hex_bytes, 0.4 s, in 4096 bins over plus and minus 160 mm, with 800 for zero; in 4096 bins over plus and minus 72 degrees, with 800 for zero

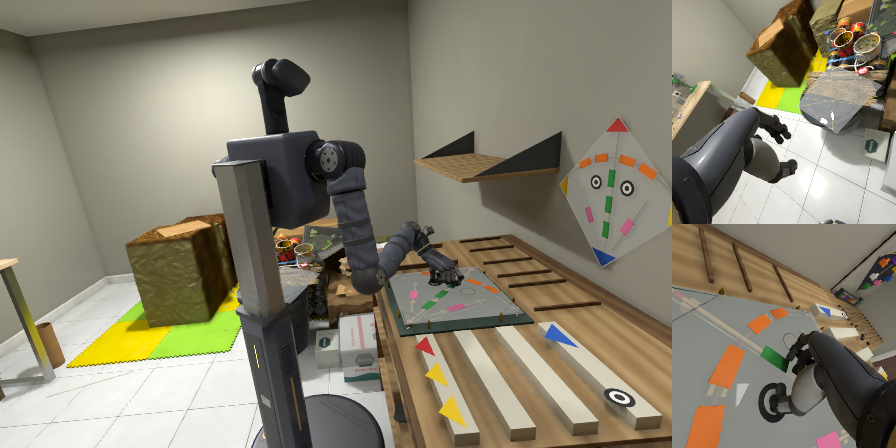R 315 551 1033, 6 100 -6, 72 -9 -69, 23, tips 16 21 106, 16 74 108, 6 43 74, -10 40 66, -22 39 60. L -285 364 1611, 0 100 0, 76 0 -65, 33, tips 15 -23 125, 24 -71 126, 6 -71 125, -10 -40 66, -21 -39 59. Base. Camera 1427, -3 27 96, 99 11 0

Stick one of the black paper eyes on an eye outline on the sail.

8387FE7B6800800800C1F800800800800800800800800800800800800800800800800800800800800800A8F800800800800800800800800800800800800800800800800800800
